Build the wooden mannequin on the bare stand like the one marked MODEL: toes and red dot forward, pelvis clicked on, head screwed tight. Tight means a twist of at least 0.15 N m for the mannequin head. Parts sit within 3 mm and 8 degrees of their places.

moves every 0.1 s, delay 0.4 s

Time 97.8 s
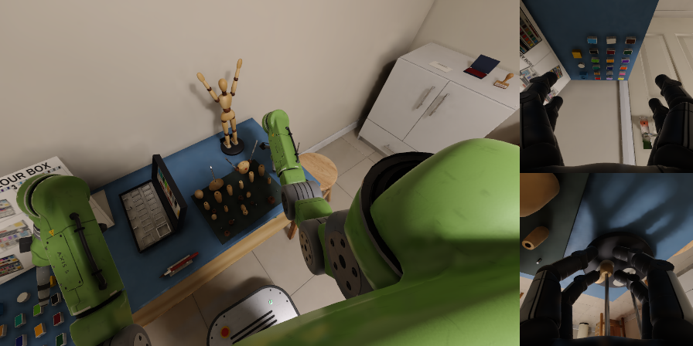C555 R526684386521597491539500592020t519481646i518517646m482519646r482481646e527625316 L377634275452581467556500417124t518570647i518430646m482430647r482570647e442612233 E471554

R500449498
R500443499
R499443499t500499500i500501500m500501500
R499442499499498500500
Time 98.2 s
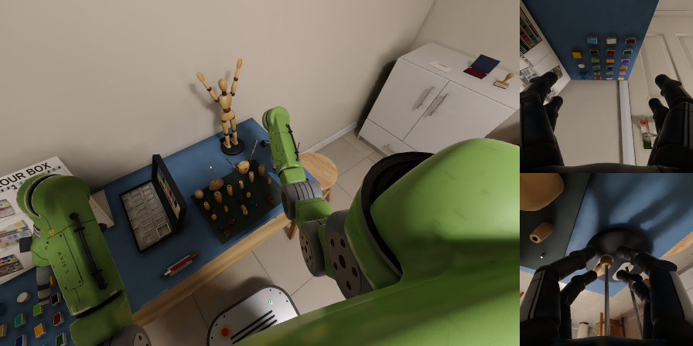C555 R526679386521598492539499592025t519479647i518520647m482521646r482479646e527623316 L377634275452581467556500417124t518570647i518430646m482430647r482570647e442612233 E471554

R497445495499494501500
R486458479500481504500
R474476461501468508500
R466498451500460510500
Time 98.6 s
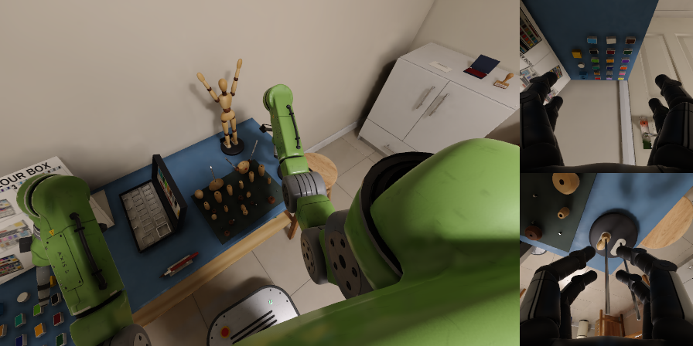C555 R526658386520598492539499592026t519479647i518521647m482521646r482479646e527614317 L377634275452581467556500417124t518570647i518430646m482430647r482570647e442612233 E471554

R463513450498458511500
R463526453495458511500e503510458 Le499501501
R464532456494458510500
R465536458493458510500
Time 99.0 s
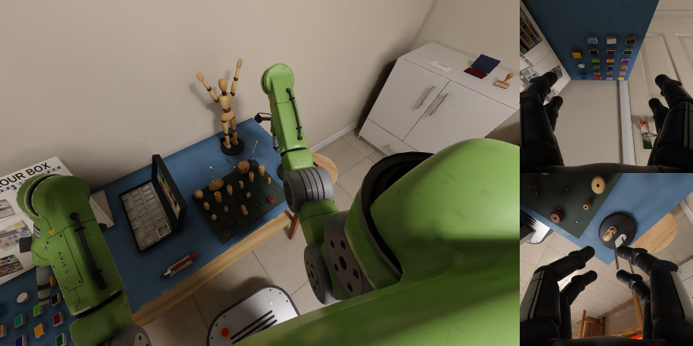C555 R520641379516599498515499599027t519478647i518521647m482521646r482479646e527604308 L377634275452581467556500417124t518570647i518430646m482430647r482570647e442612233 E471554

R466539459492458510500
R468540460491458509500
R470542461491459508500
R473542464492462505500
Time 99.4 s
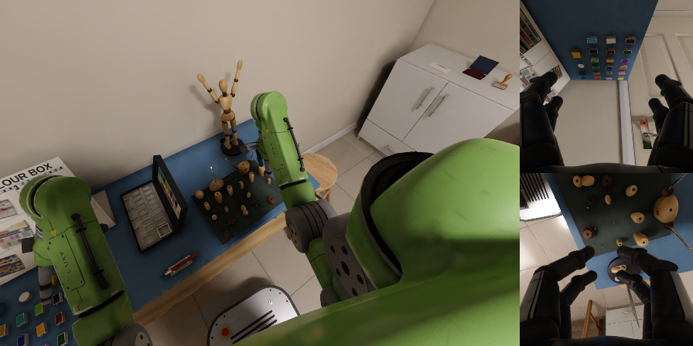C555 R505650360501600500457500590027t519478647i518521647m482521646r482479646e528611291 L376636276452581467556500417124t518570647i518430646m482430647r482570647e441614234 E471554

R477539469495467503500
R484531477497479502500
R491522486499491502500
R497511494
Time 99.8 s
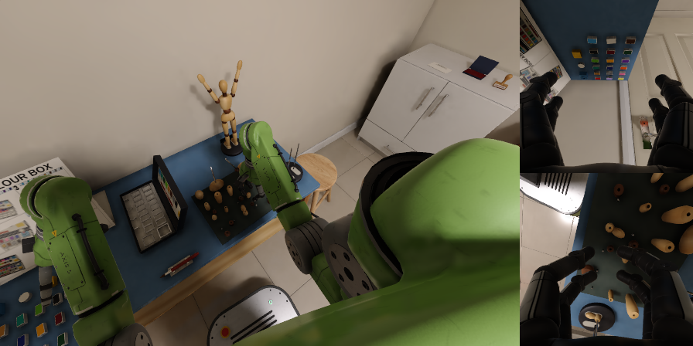C555 R491667344493599486414501550027t519478647i518521647m482522646r482479646e528617284 L377636276452581467556500417124t518570647i518430646m482430647r482570647e441614234 E471554

hold
hold
hold
hold
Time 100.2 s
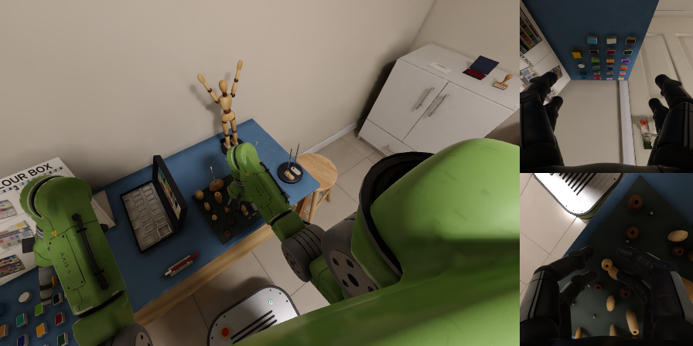C555 R484680334496598480402501520027t519478647i518521647m482522646r482479646e527622281 L377636276452581467556500417124t518570647i518430646m482430647r482570647e442614234 E471554

hold
hold
R501499499
hold
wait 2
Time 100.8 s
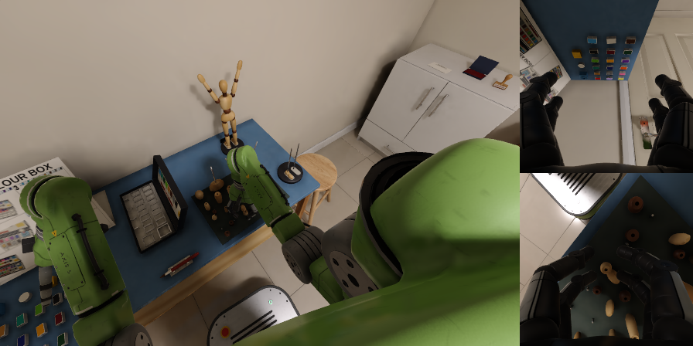C555 R484681334496598480402500520027t519478647i518521647m482522646r482479646e527622281 L377636276452581467556500417124t518570647i518430646m482430647r482570647e442614234 E471554

R500505500
R500511500
R500513500
R501511500500499500500
R501508499
R501505499t500503500i500497500m500498500r500502500
Rt500505500i500494500m500496500r500504500
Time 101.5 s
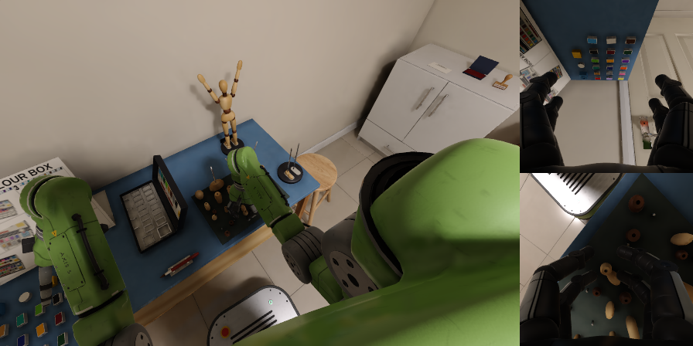C555 R484683334496598480402500520027t519478647i518521647m482522646r482479646e527623281 L377636276452581467556500417124t518570647i518430646m482430647r482570647e442614234 E471554

Rt500505500m500496500
R500500500t500505500i500494500m500496500r500504500
Rt500505500i500495500m500496500r500504500
Rm500496500r500504500
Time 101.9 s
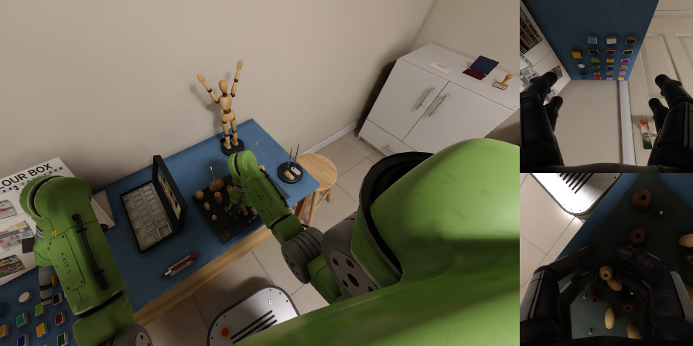C555 R484687334496598479402500520027t519479647i518521647m482521646r482479646e527625281 L377636276452581467556500417124t518570647i518430646m482430647r482570647e442614234 E471554

Rt500501500m500499500r500501500
Rt500503498i500494497m500495498r500505498
R501499499t500505497i500491496m500491496r500509496
R501495499r500510496
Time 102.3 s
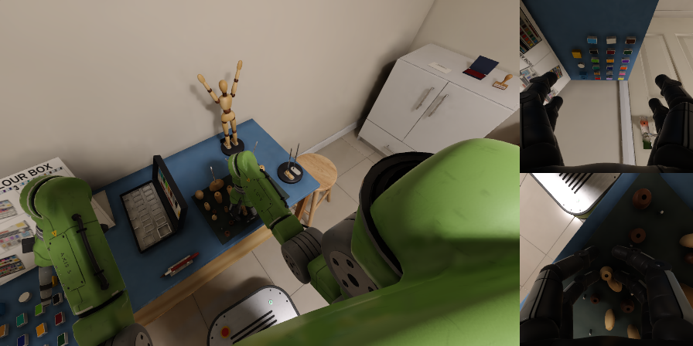C555 R484687334496598479402500520013t519485647i518514647m482517646r482483646e527625281 L377636276452581467556500417124t518570647i518430646m482430647r482570647e442614234 E471554

R501490500500499500500t500504499i500494498m500490497r500510497
R501484500500494500500m500491497
R502480502500486500500
R506473508500475500500t500498501i500502501m500496499r500504499
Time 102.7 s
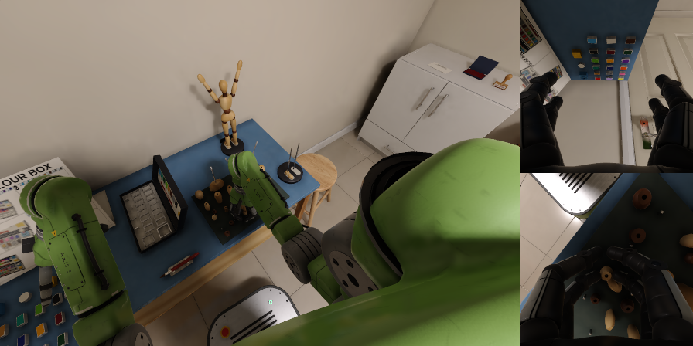C555 R484687334496598479402500520001t519490645i518507644m482515646r482485646e527625281 L377636276452581467556500417124t518570647i518430646m482430647r482570647e442614234 E471554

R510468514500466499500t500496502i500507503m500497501r500503501
R514466520500461499500
R517467524500459500500m500496500r500504500
R518469527500458500500m500495499r500505498e494482516
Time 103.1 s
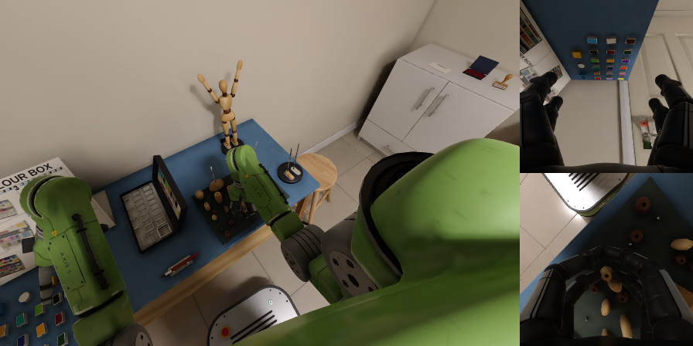C555 R485680335498598479400500506000t519492645i518505644m482515646r482485646e527622282 L377636276452581467556500417124t518570647i518430646m482430647r482570647e441614234 E471554

R518470528501457499500r500506498e494489516
R517471529501457499500i500501500m500494498e495491515
R516470530501458499500r500506498e496487514
R515471529500458499500m500493498r500507498e496489513
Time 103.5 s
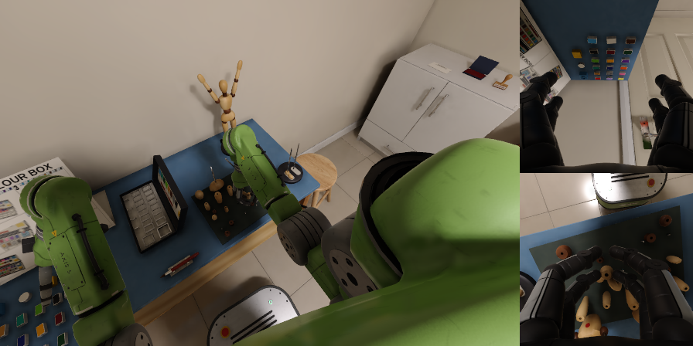C555 R491667344509598482412500453008t519488647i518511647m482516648r482484648e524611287 L377636276452581467556500417124t518570647i518430646m482430647r482570647e442614234 E471554

R514469528500458499500m500492497r500507497e497489512 Le500501501
R514468527500457499500e499492510
R516467525501458499500m500491497r500508497e501494509
R521470524501458500500m500491497e505496507
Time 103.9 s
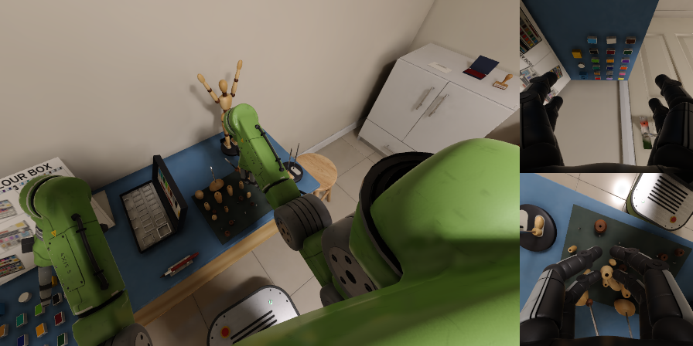C555 R498655356518598491454501411009t519488647i518512647m482515648r482485648e522606293 L377636276452581467556500417124t518570647i518430646m482430647r482570647e442614234 E471554

R526473524500457500500r500509497e507500507 Le500497499
R531479523500458499500m500490496e510501507
R534484523500458499500r500510496e512504508 Le500497500
R536489524500458499500e514503507
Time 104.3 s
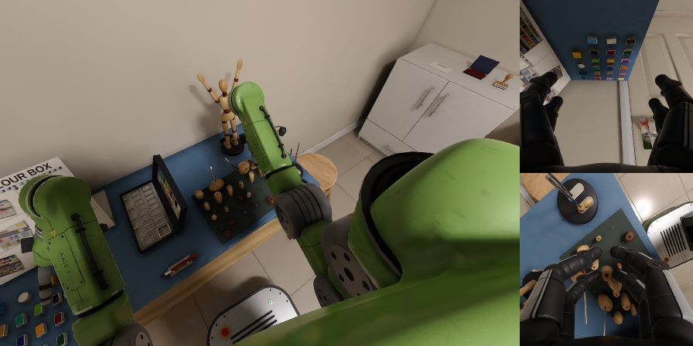C555 R504642368520598503512501401009t519488647i518512647m482515648r482485647e522602298 L377635276452581467556500417124t518570647i518430646m482430647r482570647e442614234 E471554

R538492524500457499500m500489496r500511496e516500508
R538496524500458500500e517498508
R537502523500458500500m500489495r500511496e518499509
R533509521501461500500m500488495r500512496e517502509
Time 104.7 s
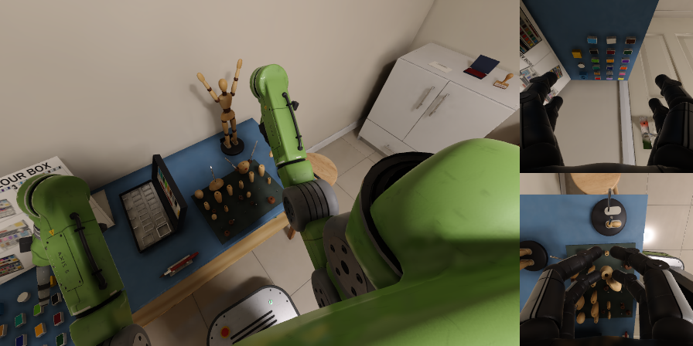C555 R517633378515598514566500425009t519488647i518513647m482515647r482485647e526601301 L377634276452581467556500417124t518570647i518430646m482430647r482570647e442612233 E471554

R527516516501465500500e515504507
R516518509501475500500m500502501r500499501e510507504 Le500499501
R507515503501484500500m500505503r500495502
R501509500m500506503r500495502
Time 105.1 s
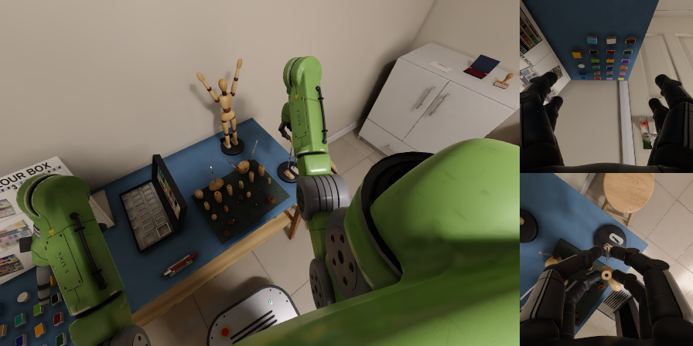C555 R532633389505598519597500475009t519488647i518513647m482511646r482489646e533600305 L377634276452581467556500417124t518570647i518430646m482430647r482570647e442612233 E471554

Rr500496501
hold
R500500498500500500500m500501500
Rr500499500
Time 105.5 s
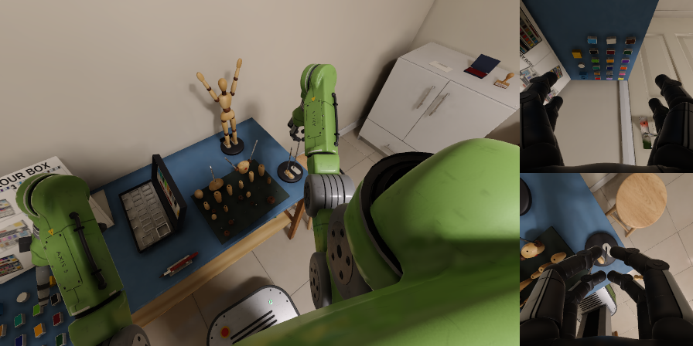C555 R537639392499598520600500507009t519488647i518513647m482509646r482491646e537602306 L376634275452581467556500417124t518570647i518430646m482430647r482570647e441611233 E471554

hold
R500499499
hold
hold
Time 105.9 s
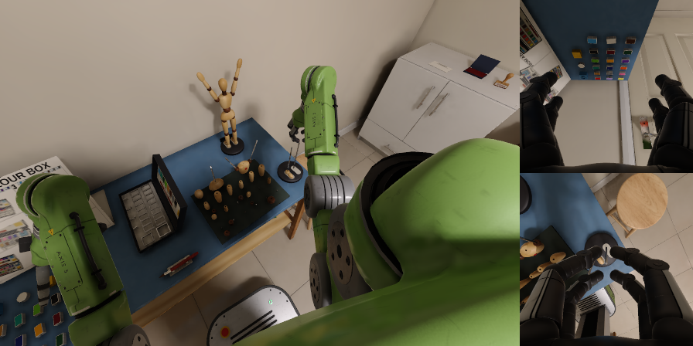C555 R537640392499598521600500508009t519488647i518513647m482512647r482488646e537602306 L377634276452581467556500417124t518570647i518430646m482430647r482570647e442611233 E471554

hold
hold
hold
hold
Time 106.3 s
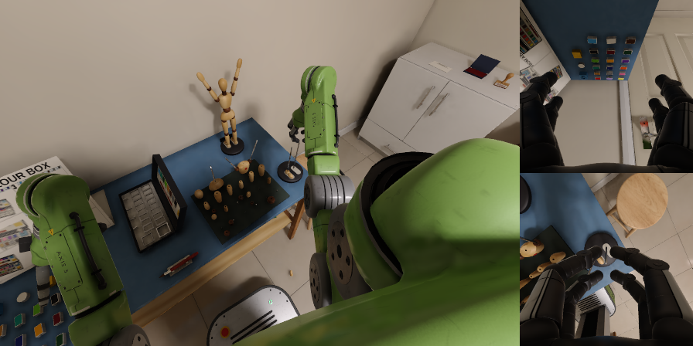C555 R537640392498598521600500507009t519488647i518513647m482513647r482487647e537602306 L377634276452581467556500417124t518570647i518430646m482430647r482570647e442611233 E471554

hold
hold
hold
hold
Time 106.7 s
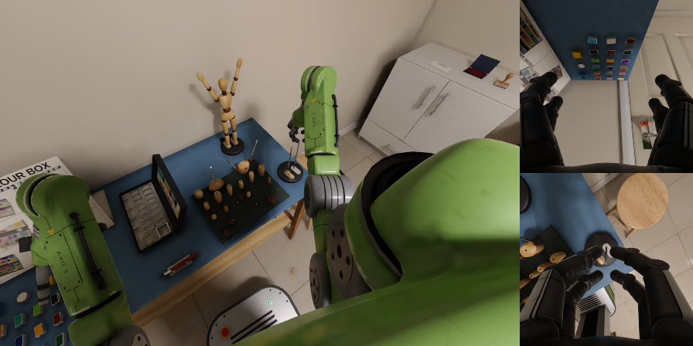C555 R537640392499598521600500507009t519488647i518513647m482513647r482487647e537602306 L377634276452581467556500417124t518570647i518430646m482430647r482570647e442611233 E471554

R509500491 L498489507503501501500
R519501483500501500500 L496478515506501503500
R530505474500505500500 L494466524509502505500
R537509470500510500500 L492458529510503506500
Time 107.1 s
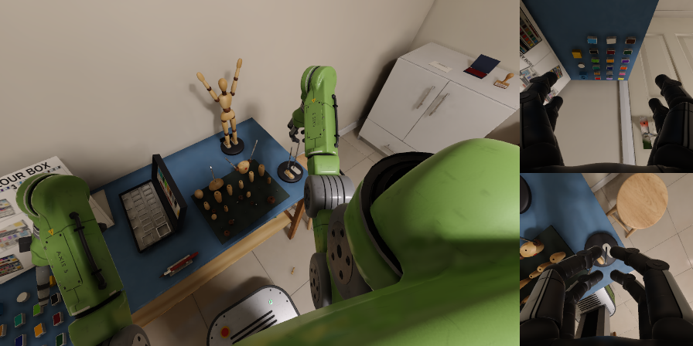C555 R537640392499598521600500507009t519488647i518513647m482513647r482487647e537602306 L377634276452581467556500417124t518570647i518430646m482430647r482570647e442611233 E471554

R541514468500513500500 L492454532512503506500
R542517469499514500500 L492453532512503506500
R542519470499514499500 L493452531512503506500
R541521470499513499500 L493451530512503506500
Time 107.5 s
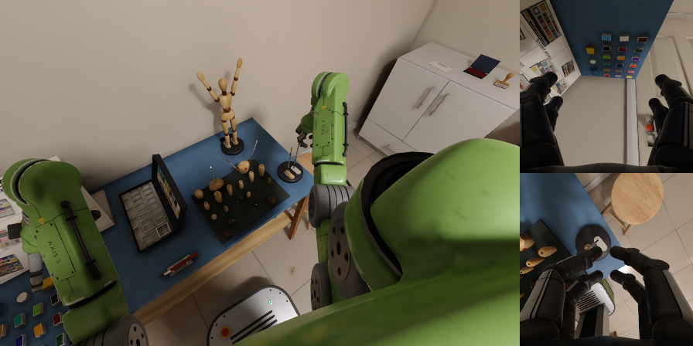C555 R546641385499598521600500503009t519488647i518513647m482513647r482487647e539604301 L374624283447581475554510417124t518570647i518430646m482430647r482570647e440609237 E471554

R541522470500513500500 L495451528513504506500
R541523471500514500500 L496450526513504506500
R540523471499514499500 L498448524513503506500
R540523471499514499500 L499447522513503505500
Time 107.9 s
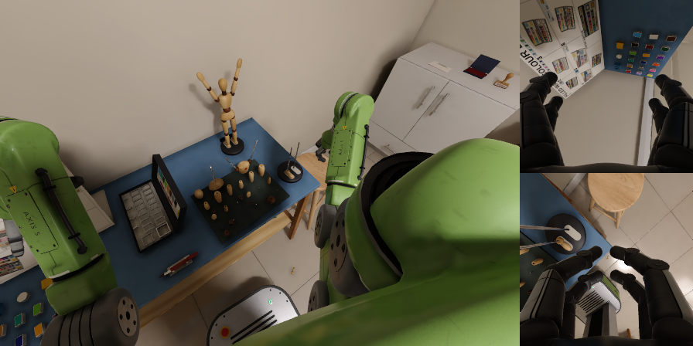C555 R563648373503598521599500484009t519488647i518513647m482513647r482487647e542609290 L371605297440579491550528418124t518570647i518430646m482430647r482570647e436601246 E471554

R540523471500514499500 L502446520513504505500
R540523472500513499500 L504446518513504505500
R539523470500513500500 L507444516512503505500
R539521469500514500500 L508444514510503505500
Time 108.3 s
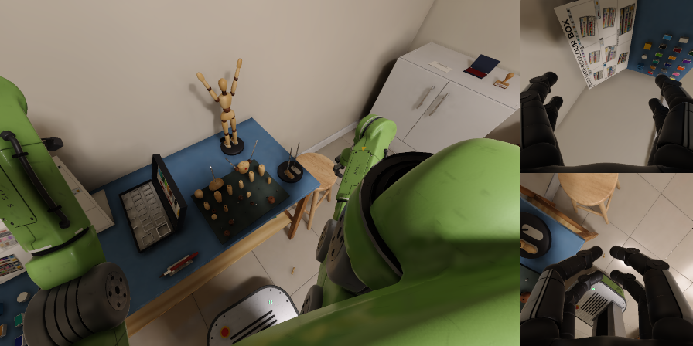C555 R580658361507598519594500465009t519488647i518513647m482513647r482487647e544615282 L369584309434575507543545422124t518570647i518430646m482430647r482570647e433593254 E471554

R537519469500513499500e502504496 L510445514507503503500e495474529
R534517470499512499500e501502496 L510445515503503501500e497465528
R525513475499509499500e503512497 L510446518501503501500
R518507482500507499500 L511446520501504501500
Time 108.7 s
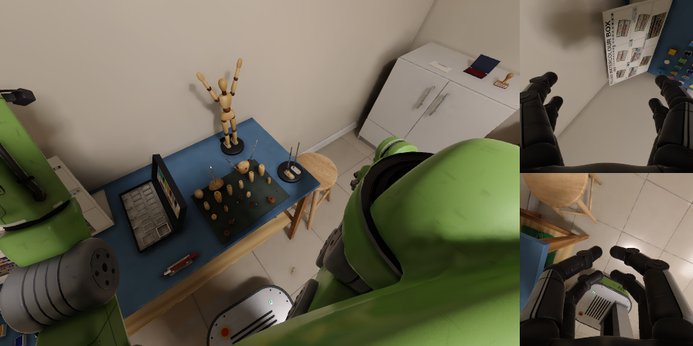C555 R597668350510598518585501448009t519488647i518513647m482513647r482487647e545619278 L371561317430568522537560429124t518570647i518430646m482430647r482570647e432582261 E471554

R509503490 L510448522501504501500
L509447524501503501500
L508451526501503500500
R499500499 L507454526501503500500
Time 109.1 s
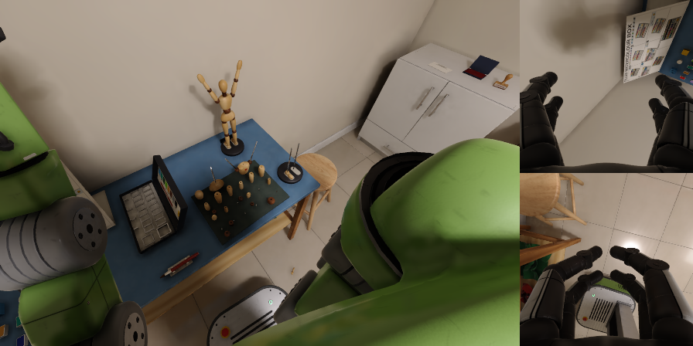C555 R609675339513598516576500435009t519488647i518513647m482513647r482487647e547622276 L375540325430566527533563430124t518570647i518430646m482430647r482570647e431567271 E471554

L505464520501503501500
L503475513
L501488506501502501500
hold
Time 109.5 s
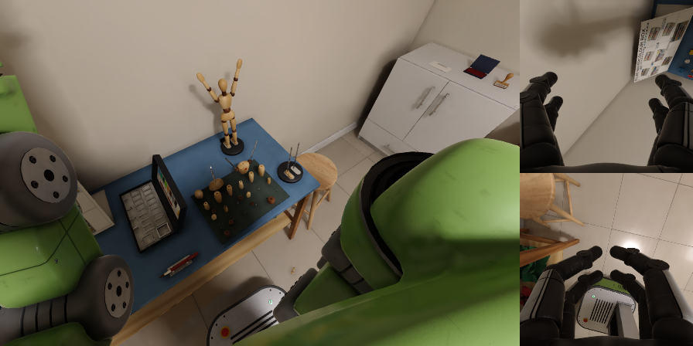C555 R611675337514598515575500434009t519488647i518513647m482513647r482487647e547624275 L379518336431567530531563429124t518570647i518430646m482430647r482570647e433545277 E471554

hold
hold
R500499499
hold
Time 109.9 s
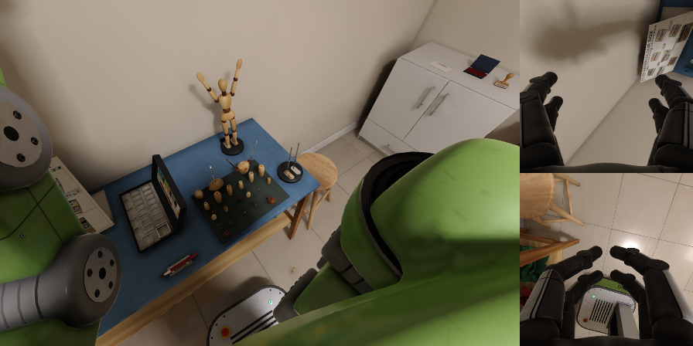C555 R611675337514598515575500434009t519488647i518513647m482513647r482487647e547624275 L380509341432566531529563428124t518570647i518430646m482430647r482570647e434532279 E471554

hold
hold
hold
B499504503
B497514513
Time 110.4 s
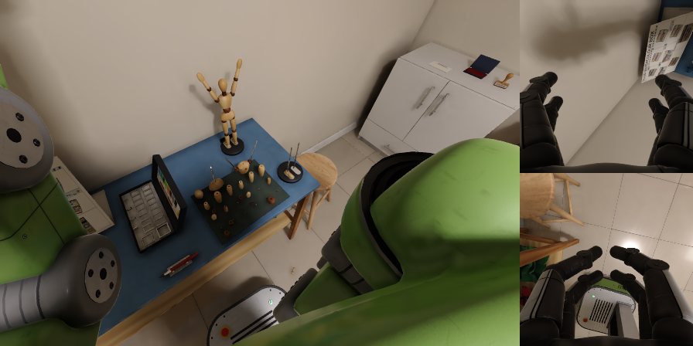C555 R611675337514598515575500434009t519488647i518513647m482513647r482487647e547624275 L380510341432566532528564428124t518570647i518430646m482430647r482570647e434532279 E471554

B493529526
L493500493 B489542538
B486553547
B485558553
B485559553
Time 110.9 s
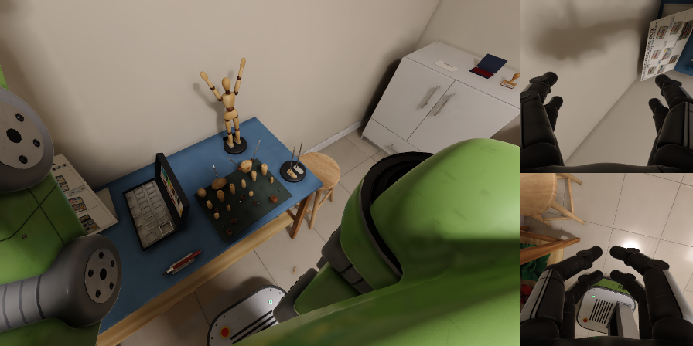C555 R610676336513598515575500434009t519488647i518513647m482513647r482487647e546624274 L380509341431565532528564428124t518570647i518430646m482430647r482570647e433532279 E471554

B486554549
B488544540
B491531529
B496516515
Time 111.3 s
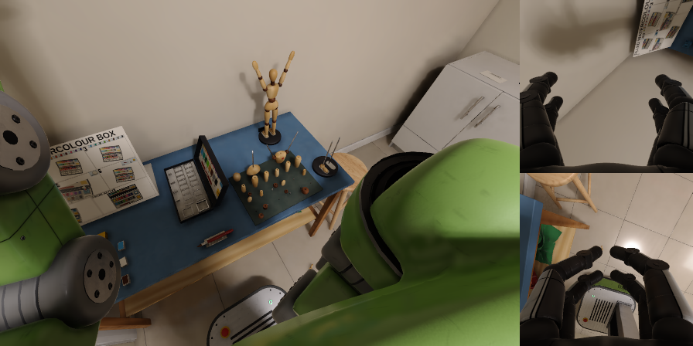C555 R611674337514598516575500434009t519488647i518513647m482513647r482487647e550624276 L379510340432566532528564429124t518570647i518430646m482430647r482570647e438532282 E471554

hold
hold
hold
hold
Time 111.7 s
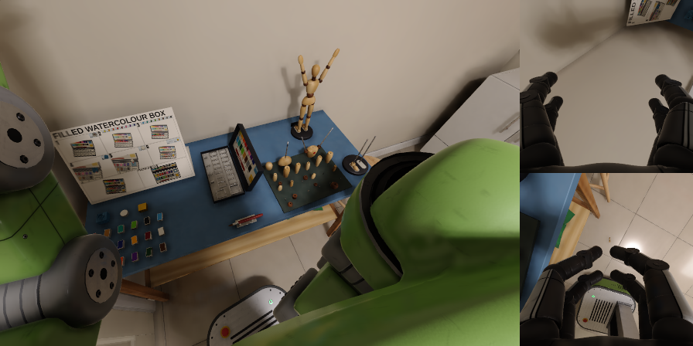C555 R612674338514598516575500434009t519488647i518513647m482513647r482487647e550624277 L381510342432566532528564429124t518570647i518430646m482430647r482570647e437532282 E471554

hold
hold
L498499496
hold
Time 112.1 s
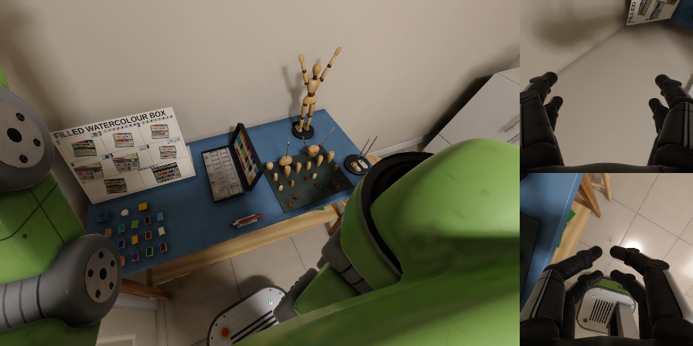C555 R610676337514598515575500434009t519488647i518513647m482513647r482487647e546624274 L380510341431566532528564428124t518570647i518430646m482430647r482570647e433532278 E471554

hold
hold
hold
R499501498 L499501496
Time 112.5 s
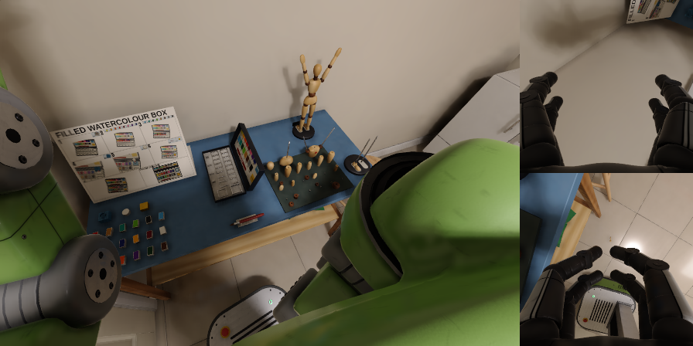C555 R611675337514598516575500434009t519488647i518513647m482513647r482487647e547624276 L380510341432566532528564429124t518570647i518430646m482430647r482570647e434532280 E471554

R499504498e500505500 L498505497e500505500
R500508499e500510500 L499509498e500509501
R500511499e501514501 L500512499e500512501
R500515499e500516500 L500515499e500515501
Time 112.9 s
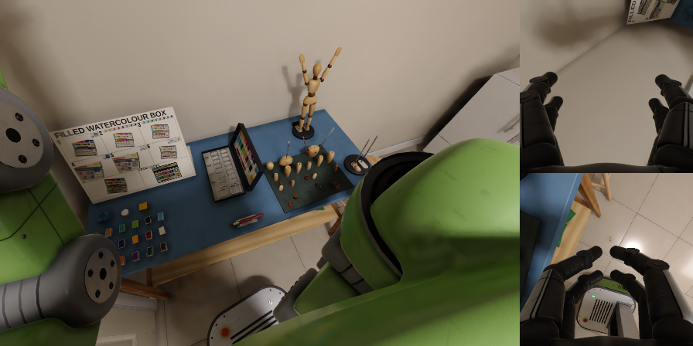C555 R611675337514598515575500434009t519488647i518513647m482513647r482487647e547624275 L380510341432566532528564428124t518570647i518430646m482430647r482570647e434532279 E471554

R500518499e500518500 L500518498e500519500
R500521499e500520500 L499521497e500522500
R500523499e500522500 L499524497e500525501
R499525499e500524500 L499526498e500527501
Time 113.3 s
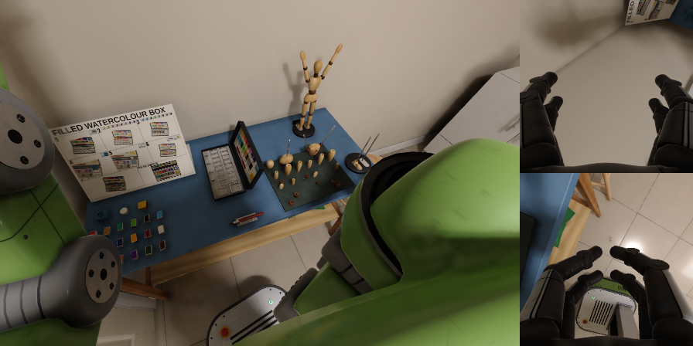C555 R611675337514598515575500434009t519488647i518513647m482513647r482487647e547623275 L380510341432566532528564428124t518570647i518430646m482430647r482570647e434532279 E471554

R500525499e500525500 L500525498e500526501
R500524499e500525500 L500524499e500524500
R500523499e500524500 L500524498e500524500
R500523499e500524500 L499524498e500524500
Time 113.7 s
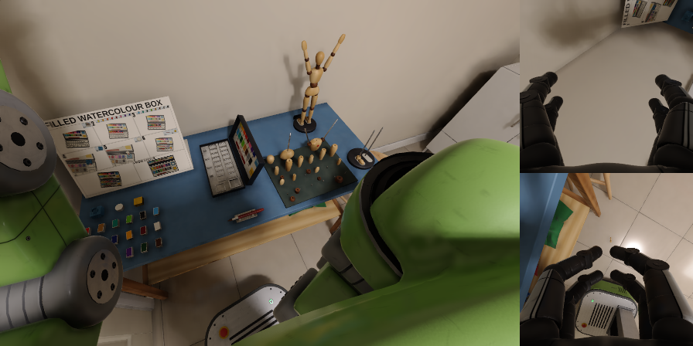C555 R611676337514598515575500434009t519488647i518513647m482513647r482487647e547623275 L380511341432566532528564428124t518570647i518430646m482430647r482570647e434532279 E471554

R499523499e500524500 L499523498e499524501
R499521499e500523500 L499522498e500522501
R500521499e500522500 L500522498e500522500
R500521499e500522500 L500521498e500522500
